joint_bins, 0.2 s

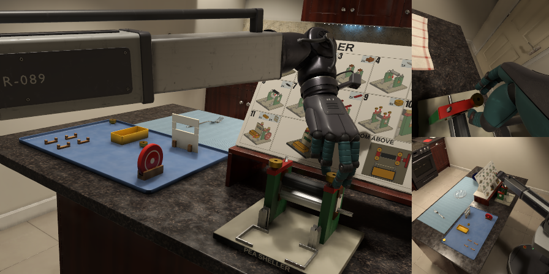R joints 13 95 213 -37 -105 105, 677 -265 147, 3 -3 -100, -56 -83 0, 40, tips 15 20 121, 24 75 123, 7 75 123, -9 31 78, -18 31 70. Torso joints 702. Base. Camera 89 -548 381, 67 69 -29, 73 -68 7

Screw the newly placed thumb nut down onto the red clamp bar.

132 128 123 129 127 123 110 128 128 128 128 128 128 128 128 128 128 128 128 127 129 129 128 128 128 128
